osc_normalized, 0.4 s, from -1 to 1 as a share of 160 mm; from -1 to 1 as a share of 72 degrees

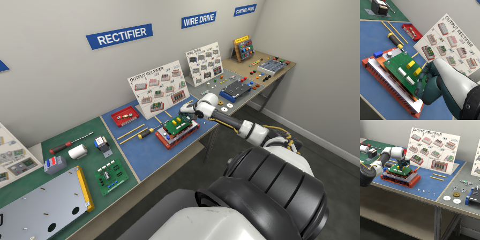R 438 -418 110, 8 2 -100, 96 27 8, 1, tips 18 34 106, 18 57 108, 7 43 68, -10 41 60, -21 40 55. Base. Head -40 48. Camera 51 -56 699, 51 -43 -74, -64 -77 0

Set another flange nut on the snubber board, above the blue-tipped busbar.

[-0.045, 0.325, 0.043, 0.001, -0.005, 0.431, 1.00, 0.000, 0.000, 0.000, 0.000, 0.000, 0.000, 0.000, 0.000, 0.000, 0.000, 0.000, 0.000, 0.000, 0.000, 0.000, 0.000, 0.000, 0.000, 0.000, 0.000]
